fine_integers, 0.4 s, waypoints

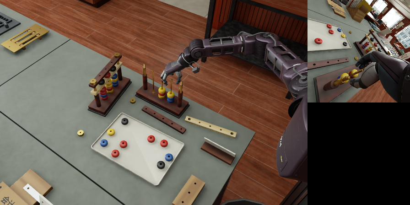R 531 -370 157, 0 0 -100, 97 25 0, 37, tips 12 14 105, 20 64 106, 5 65 105, -8 35 53, -19 34 47. Base. Camera 366 533 1061, 18 -64 -75, -97 -26 -1
53067,-37046,15743,-19228,-24836,-35,3732,1215,1442,10454,2034,6395,10552,545,6473,10513,-830,3541,5257,-1853,3397,4728,0,0,0

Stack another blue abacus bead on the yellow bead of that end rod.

52103,-32627,20857,-19206,-24827,-36,3768,1228,1443,10456,2031,6406,10551,542,6497,10510,-828,3479,5418,-1848,3374,4867,15,9,-2
